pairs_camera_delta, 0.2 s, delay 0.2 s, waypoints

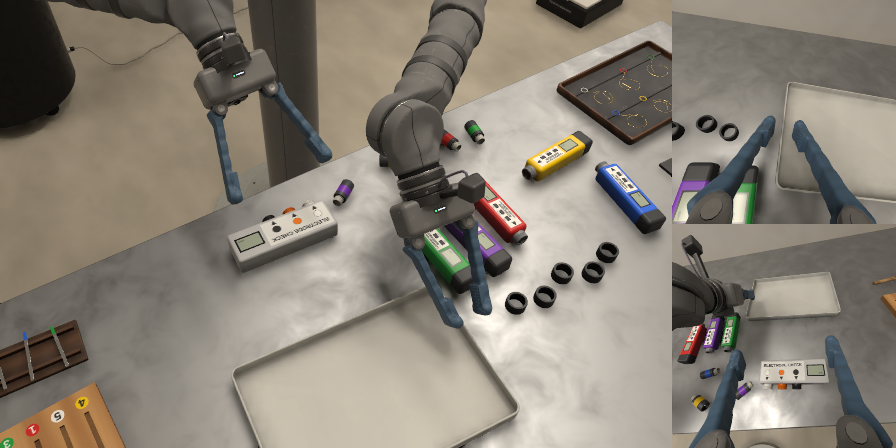R -76 -68 848, 42 90 10, -83 43 -35, 124. L 171 113 820, 33 94 7, -90 34 -28, 28. Camera 1566, 0 -62 -78

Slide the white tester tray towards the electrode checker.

R: position x=+0 y=+0 z=+0 rotation rx=-0.2 ry=-0.1 rz=-0.1 | L: position x=+3 y=+21 z=+19 rotation rx=-0.2 ry=+0.3 rz=+0.0
